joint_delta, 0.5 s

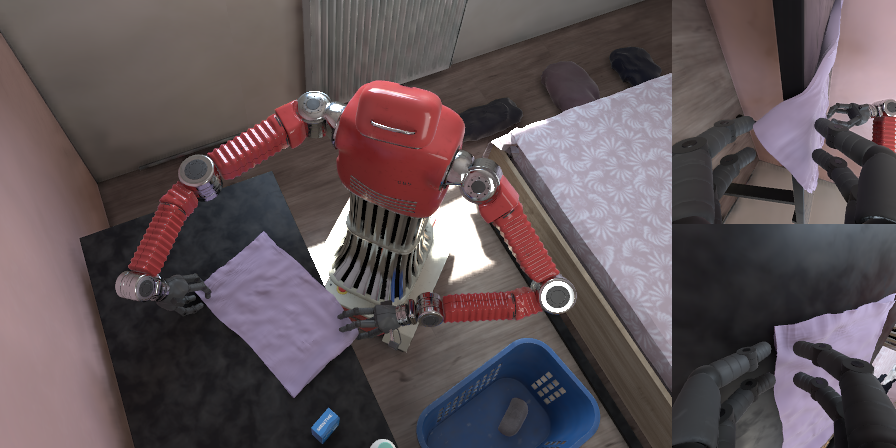R joints 94 37 -85 44 109 -107 -149, 600 -343 769, -40 34 -85, -82 28 50, 21, tips 18 -20 146, 18 17 146, -18 17 146, -18 -17 146. L joints 48 59 -71 125 -143 15 18, 482 64 723, 48 -80 -37, 19 -32 93, 60, tips 18 38 147, 18 -38 147, -18 -38 147, -18 39 147. Torso joints 268. Camera 992 244 2355, -43 -19 -88, -43 90 2

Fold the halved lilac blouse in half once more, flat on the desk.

R514482502460494479484516t500494500i500510500m500509500r500491501 L506488500493504507498500t500500500i500500500m500500500r500500500
